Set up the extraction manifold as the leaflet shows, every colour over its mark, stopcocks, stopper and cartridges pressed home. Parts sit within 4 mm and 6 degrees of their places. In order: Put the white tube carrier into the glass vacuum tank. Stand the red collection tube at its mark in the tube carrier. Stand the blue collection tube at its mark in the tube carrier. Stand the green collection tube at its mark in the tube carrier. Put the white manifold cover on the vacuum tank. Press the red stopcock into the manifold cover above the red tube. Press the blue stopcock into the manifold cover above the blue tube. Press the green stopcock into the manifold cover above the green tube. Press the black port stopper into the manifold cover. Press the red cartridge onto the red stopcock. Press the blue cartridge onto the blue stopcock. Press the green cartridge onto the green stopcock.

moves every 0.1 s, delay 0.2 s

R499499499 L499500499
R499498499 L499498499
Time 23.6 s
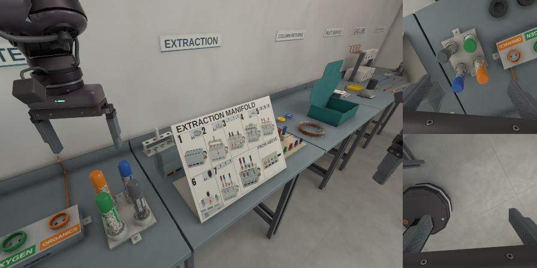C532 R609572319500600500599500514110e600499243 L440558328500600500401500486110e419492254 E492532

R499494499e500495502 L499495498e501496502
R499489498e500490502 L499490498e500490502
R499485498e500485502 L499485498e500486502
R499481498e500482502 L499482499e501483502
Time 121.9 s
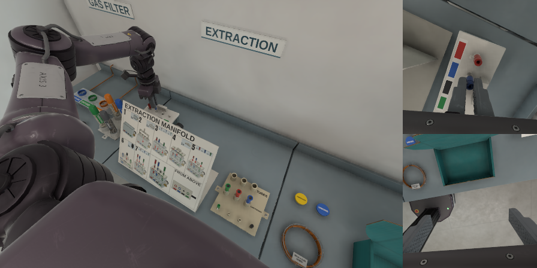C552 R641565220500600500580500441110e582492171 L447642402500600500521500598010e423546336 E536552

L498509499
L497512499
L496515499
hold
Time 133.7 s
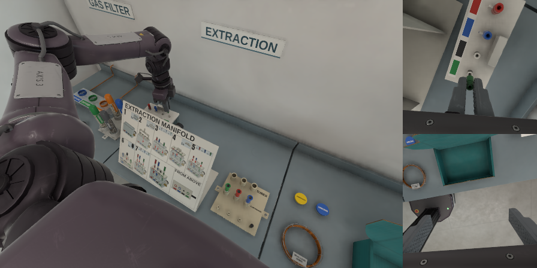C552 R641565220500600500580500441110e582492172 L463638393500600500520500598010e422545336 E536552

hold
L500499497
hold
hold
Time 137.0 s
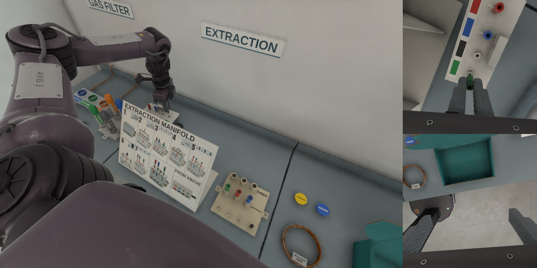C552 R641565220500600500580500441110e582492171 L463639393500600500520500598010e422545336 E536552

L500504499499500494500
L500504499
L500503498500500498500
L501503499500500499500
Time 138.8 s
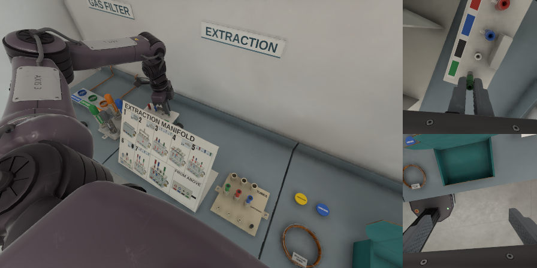C552 R641566220500600500580500441110e582492171 L463642393508600499520500598010e420547335 E536552

L499503499
L499503498
L499502498
hold
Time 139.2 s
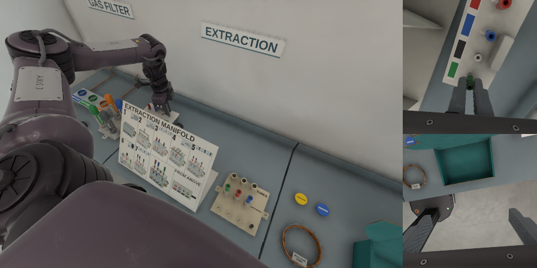C552 R641566220500600500580500441110e582492172 L463643393508600499520499598010e420548335 E536552

hold
L498506498
L497510498
L496513498
L496516498
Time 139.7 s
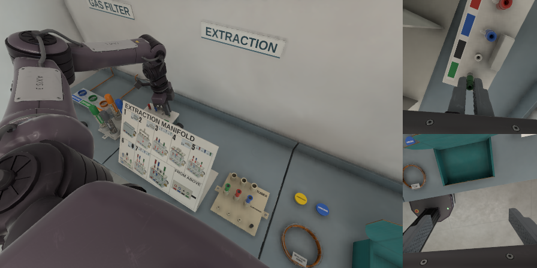C552 R641566220500600500580500441110e582492172 L463644394509600499520499598010e420548336 E536552

hold
L495517498498500501500
hold
hold
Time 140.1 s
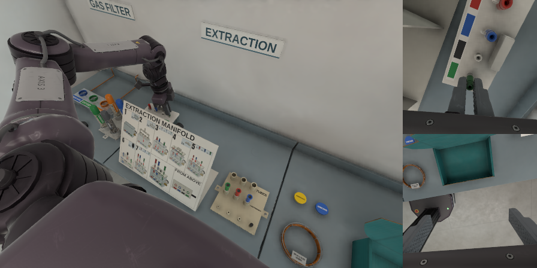C551 R641566221500600500580500441110e582493174 L463644395509600499520499598010e421548337 E536552

L497508498
L499501499499500501510
L500499499
hold
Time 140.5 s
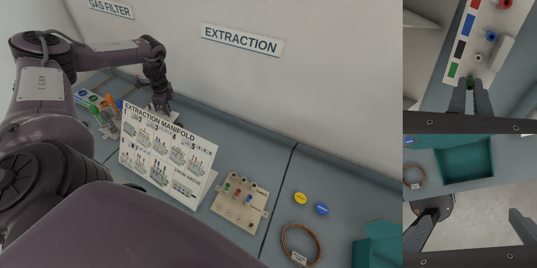C552 R641566221500600500580500441110e582492173 L463644394508600498520500598010e421548336 E536552

hold
hold
L499497498
L500493499500500500505
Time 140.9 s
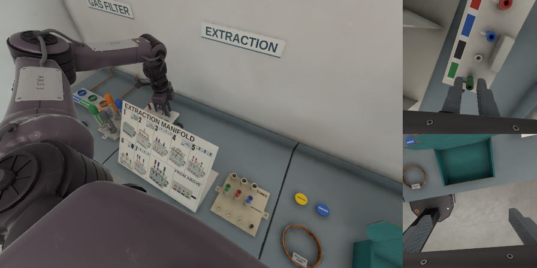C552 R641565220500600500580500441110e582492171 L463644393508600498520500598020e421548335 E536552

L501483499500501500500
L503474497500503500500
L512468488500506500500
L523467480500510500500
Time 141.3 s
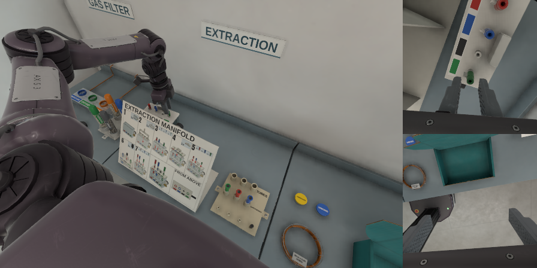C552 R641565220500600500580500441110e582492171 L464637393508600498522500598025e419546334 E536552

L534473472501514501500e506488502
L543481465500517501500
L547488462500520501500
L548493462500522501500e522486509
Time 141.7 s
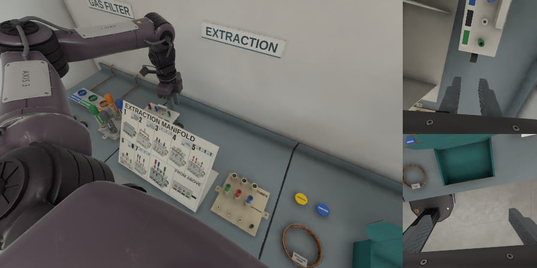C552 R641565220500600500580500441110e582492172 L478625381507600497541500591025e420542335 E536552

L547496461500523501500e528484510
L547498461500524500500e530488510
L546500459500525500500e534491510
L545501459501526500500e537492509
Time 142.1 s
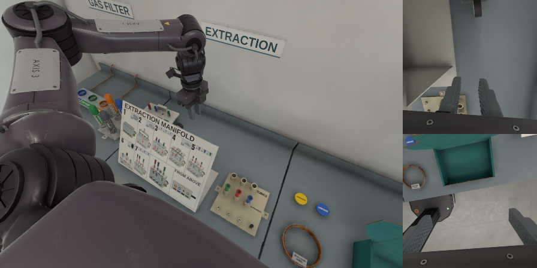C552 R641565220500600500580500441110e581492171 L499623364504600496571500571025e431536338 E536552

L543502458501527500500e540494508
L542504456500527500500e543494506
L540506454500527500500
L537507453501528500500
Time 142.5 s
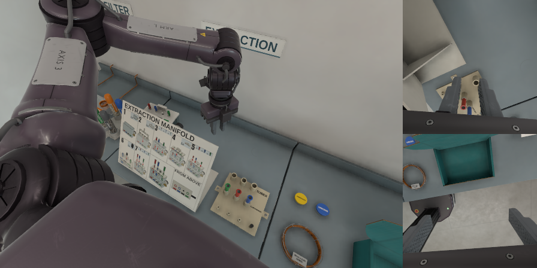C552 R641565220500600500580500441110e581492172 L519624345501600496593500536025e448533342 E536552

L533509451501528499500
L529512448501527499500
L523515447501526500500e545502493
L517519446501525500500e542504492
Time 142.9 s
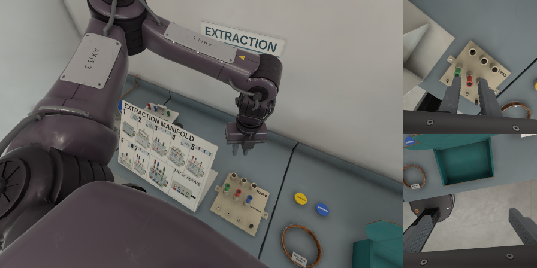C552 R641565220500600500580500441110e581492172 L534629323500600498600500493025e467533341 E536552

L512524446500524499500e542510489
L509528448500523499500
L506535453500522499500
L505542458500520499500e536532486
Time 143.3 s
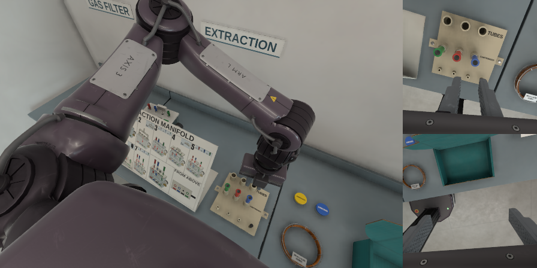C552 R640565220500600500580500441110e581492172 L541639300499600499590501457025e486536336 E536552

L504548468501518499500
L502549478501515499500
L500545487500511499500
L499537495500508499500
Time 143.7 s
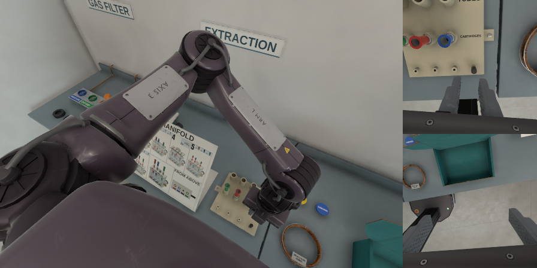C552 R640566220500600500580500441110e581492172 L543660285499600500575501433025e500551330 E536552

L499528499
L499521500
L498513500
L499507500
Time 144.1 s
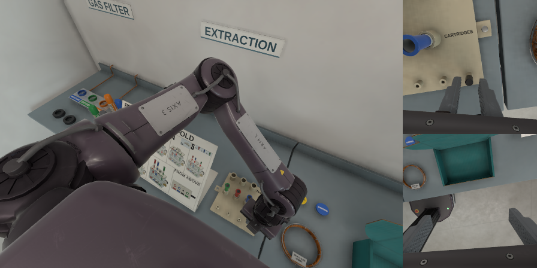C552 R640565220500600500580500441110e581492172 L543674283500600500570500428025e503560327 E536552

hold
hold
hold
hold
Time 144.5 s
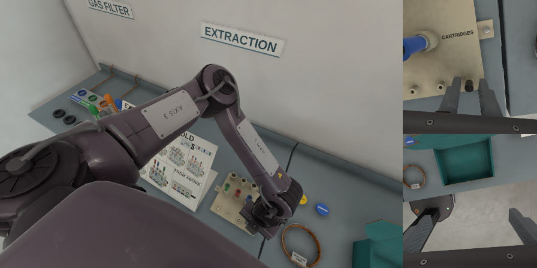C552 R640565220500600500580500441110e581492172 L543676283500600500570500428025e503561326 E536552

hold
L498499500
hold
L498499500
hold
hold
L499500500500500500475
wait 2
L498499500
hold
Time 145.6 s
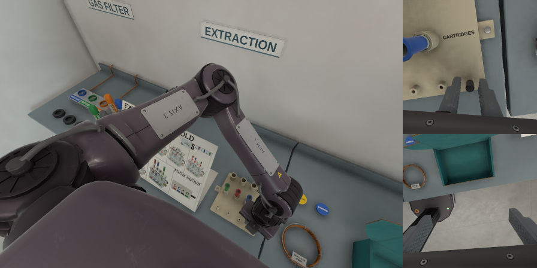C552 R640565220500600500580500441110e581492172 L543676284500600500570500428025e503561327 E536552

hold
hold
L499497500
L499493500
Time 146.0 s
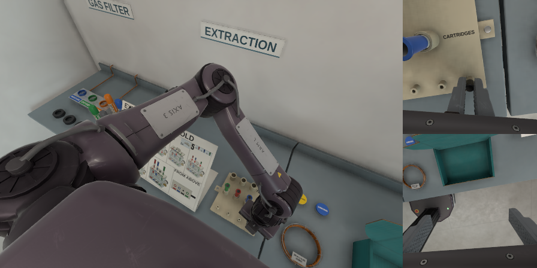C552 R640565220500600500580500441110e581492172 L543676284500600500570500428010e503561327 E536552

L498484500
L498473501
L498460505e493471508
L496451512e487463510
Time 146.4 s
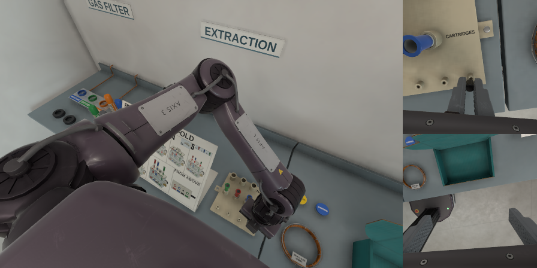C552 R640566220500600500580500441110e581492172 L543669284500600500570500428010e502556328 E536552

L494449522
L492452531
L489458540499499500500
L488464547
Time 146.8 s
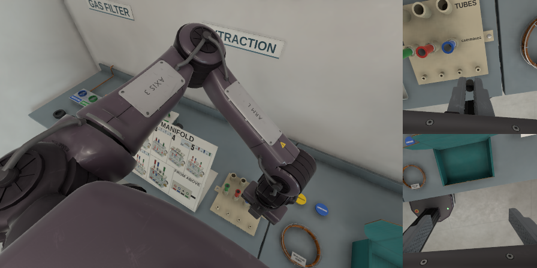C552 R640566220500600500580500441110e581493172 L541648294500600500570500428010e492541335 E536552

L487470551500499501500
L485475553
L480480553500499500500
L474484552e460489503
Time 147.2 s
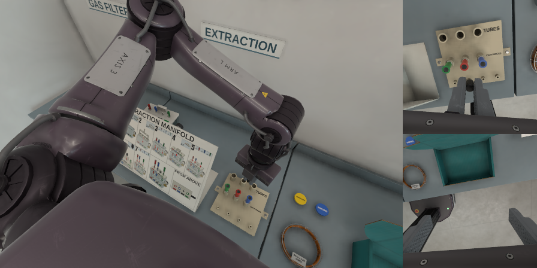C552 R640566220500600500580500441110e581493171 L536634316500600500571500429010e474532339 E536552

L468486550501499500500
L464488548
L461491546500499500500
L459493544500499500500
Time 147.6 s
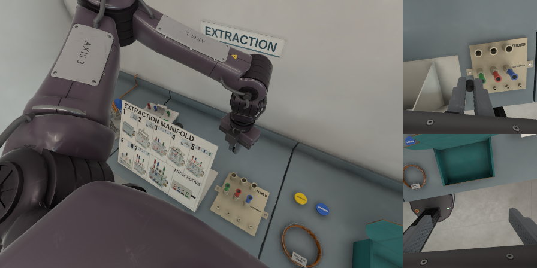C552 R640565220500600500580500441110e581492172 L523627338500600500572500430010e455527341 E536552

L457495542e466500495
L455496541501499500500e470501494
L454496540e471502493
L453498538500499501500e474507494
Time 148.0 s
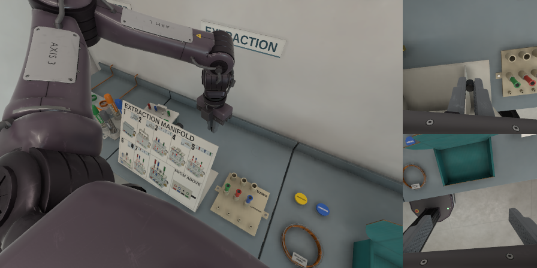C552 R641565220500600500580500441110e581492171 L505625358501600500573500431010e438528338 E536552

L452499537500499501500e475514495
L452500536
L451501535500499500500
L451503535
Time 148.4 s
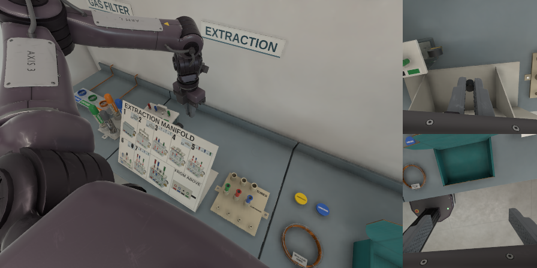C552 R641565220500600500580500441110e581492172 L484624375500600500574500432010e426533335 E536552

L453508534
L455514533e498513502
L462521528501499501500e501517504
L471526521e504517505
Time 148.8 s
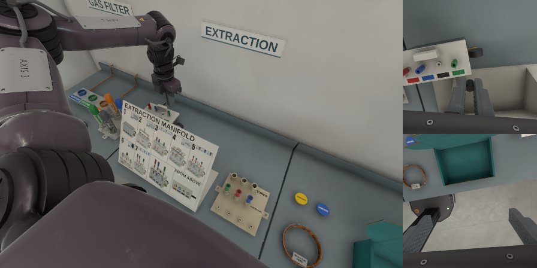C552 R641565220500600500580500441110e582492172 L463628391501600499574499433010e421537334 E536552

L483526511e505516505
L494522503
L499513500
L501505499
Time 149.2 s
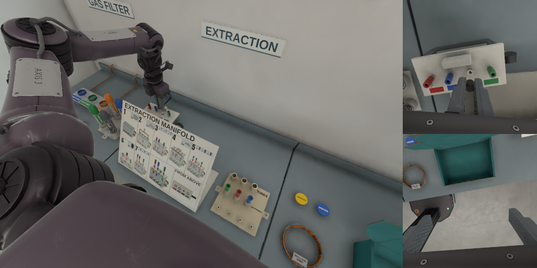C552 R641565220500600500580500441110e582492171 L455639397500600500575500434010e423544336 E536552

L501501498
L500500498
hold
hold
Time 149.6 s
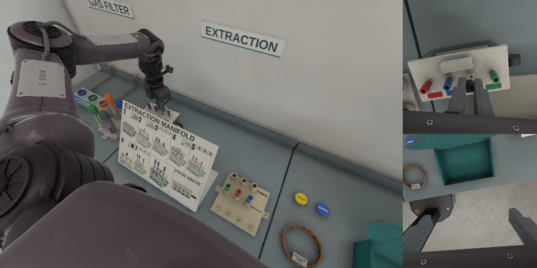C552 R641565220500600500580500441110e581492171 L455641398500600500575500434010e423544336 E536552

hold
L500499498
L501499497
hold
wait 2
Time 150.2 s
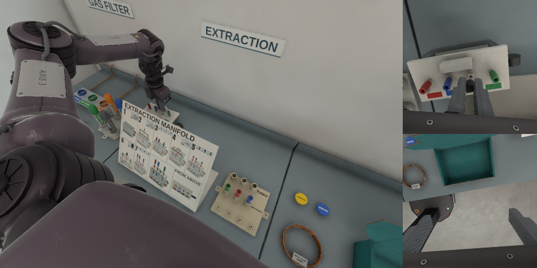C552 R641565220500600500580500441110e582492171 L455641397500600500575500434010e423544336 E536552

L500501499
L501503500500500499500
L501505499e503506502
L500506499e503508502
L498508498
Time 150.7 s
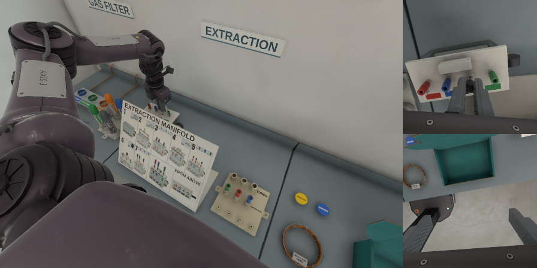C552 R641565220500600500580500441110e582492171 L456642397501600500575499434010e423546336 E536552

L498509498
L499509499
L498509498
L497513498
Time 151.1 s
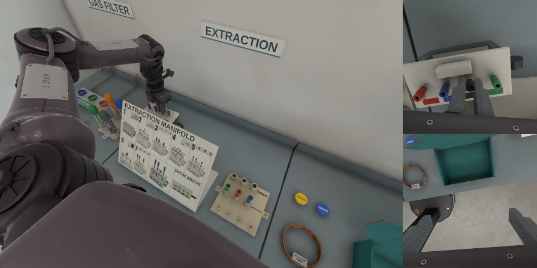C552 R641565220500600500580500441110e582492172 L455646398501600500575499434010e423547337 E536552

L496515498
L496515498
hold
hold
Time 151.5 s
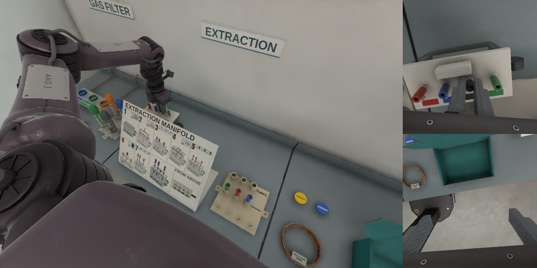C551 R641566221500600500580500441110e582492173 L455646399501600501575500434011e423548338 E536552

hold
L498507498
L500501499499500501510
L501499499499500500508
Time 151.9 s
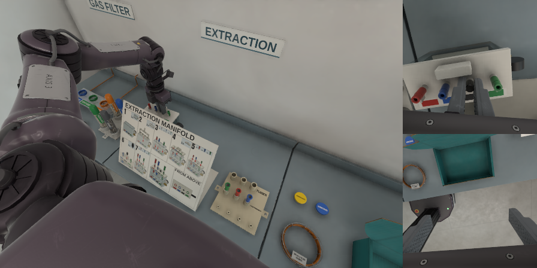C552 R641566221500600500580500441110e582492173 L455646399501600501575500434010e423548338 E536552

hold
hold
hold
hold
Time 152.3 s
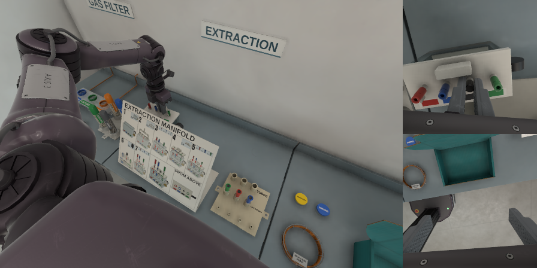C552 R641565220500600500580500441110e582492171 L456646397501600500575499434018e424548337 E536552

hold
L499497499
L499493499500500500513
L500483499
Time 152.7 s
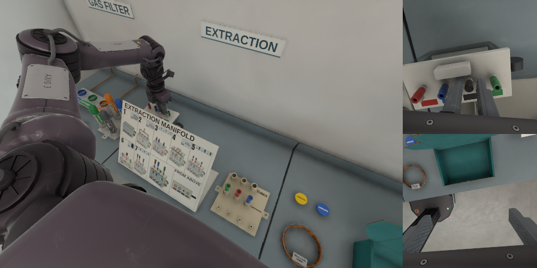C552 R641565220500600500580500441110e582492171 L456646397501600500575499434018e423548336 E536552

L502473497501501500500
L509467493500502500500
L519465487500503500500
L533469480500504501500
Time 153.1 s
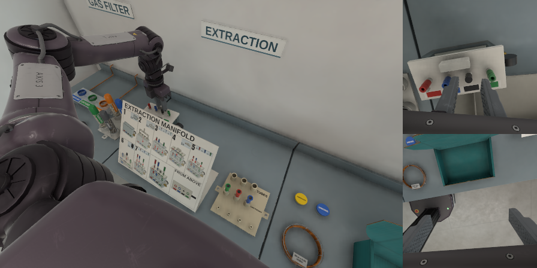C552 R641565220500600500580500441110e582492171 L457636396501600500574499433031e421545335 E536552

L543476474500505501500
L550483471500507500500e515489506
L552489469499508500500e522484508
L552494468499507500500e525487509
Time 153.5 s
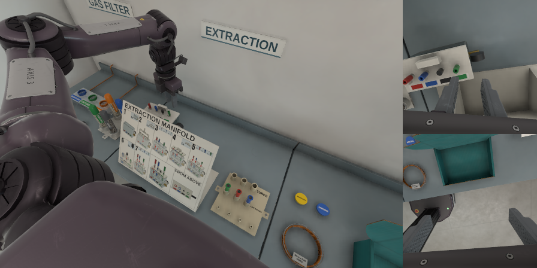C552 R641565220500600500580500441110e582492172 L475625386500600501568500427031e423540336 E536552

L552497467500508500500e527491509
L551499466500509500500e530493509
L549499464500508499500e532493508
L548502462500509499500e535489506
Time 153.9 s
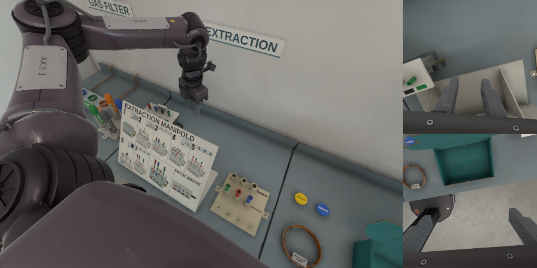C552 R641565220500600500580500441110e581492171 L498623372500600500558501419031e435536339 E536552

L545505459500509500500e537491505
L541507456500509500500e536496504
L537510453499509499500
L530514450499508499500
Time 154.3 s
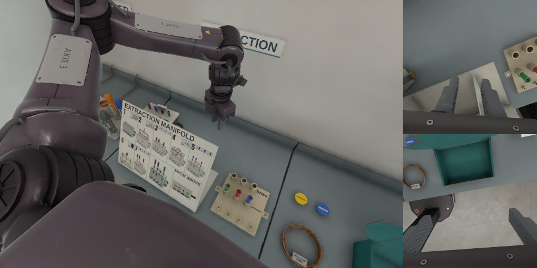C552 R641565220500600500580500441110e581492171 L519625354500600501547501412031e450532342 E536552

L523518448500508500500
L516523447500508500500
L510527448500507499500
L508532451500507499500
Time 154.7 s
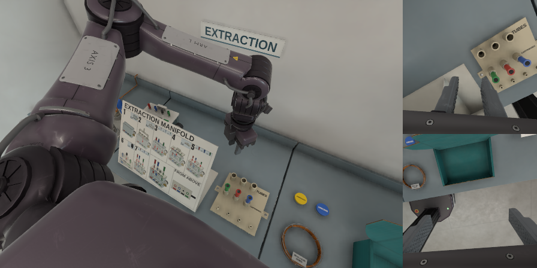C552 R641565220500600500580500441110e581492172 L530634331499600500535501406031e463536342 E536552

L507537456500506500500
L505541468499505500500
L503540480499504499500
L499534491500502499500
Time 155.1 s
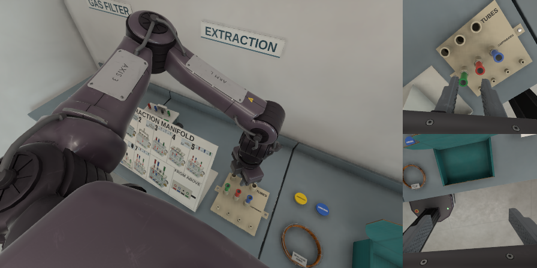C552 R640565220500600500580500441110e581492172 L534650312499600500526500403031e476546342 E536552

L498528498
L498523500
L499519500
L499513500
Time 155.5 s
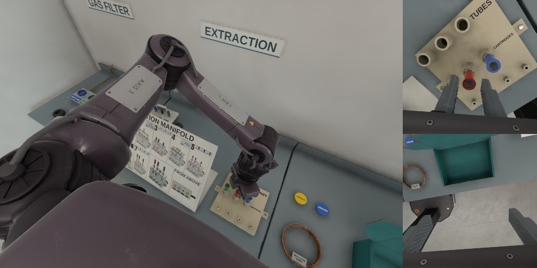C552 R640565220500600500580500441110e581492172 L534664309500600500524500403031e480554340 E536552

L499507500
hold
hold
hold
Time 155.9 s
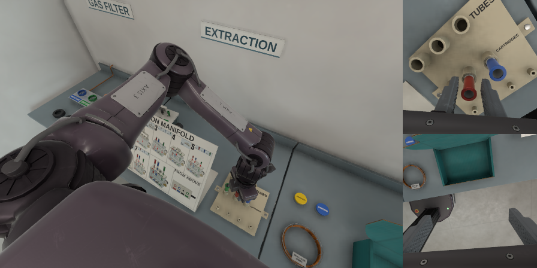C552 R640565220500600500580500441110e581492172 L534668309500600500524500403031e480557340 E536552

hold
hold
L498500501
hold
L498499500
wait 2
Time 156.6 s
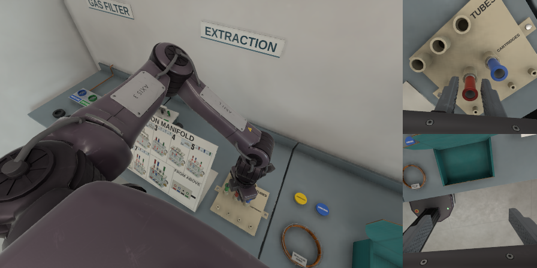C552 R640565220500600500580500441110e581492172 L534668310500600500524500403031e480556340 E536552

L498500500500500500468
hold
hold
hold
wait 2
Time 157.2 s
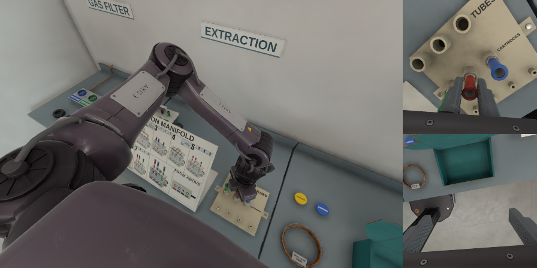C552 R640565220500600500580500441110e581492172 L533668310500600500524500403019e480556340 E536552

L499499499
L499497499
L499493500
L499485500
L498477500
